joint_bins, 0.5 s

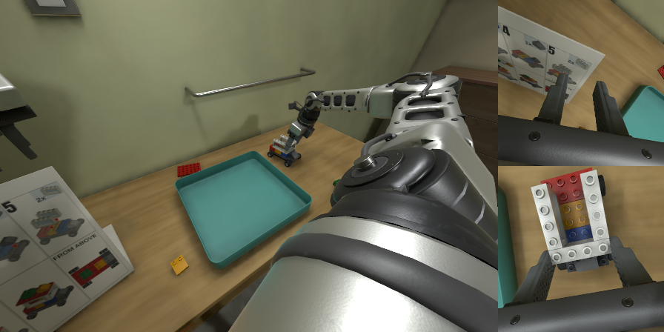R joints 37 94 -58 70 -73 56 -23, 357 -660 837, 29 -3 -96, -9 -100 0, 63. L joints 104 10 -79 80 -102 101 75, 522 13 1078, 39 6 -92, 14 -99 0, 30. Torso joints 360. Base. Head -50 40. Camera 94 -64 1243, 49 -58 -64, -76 -64 0

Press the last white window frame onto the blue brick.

129 129 129 128 130 129 126 182 128 128 128 129 128 128 128 70 129 128 128 128 128 128
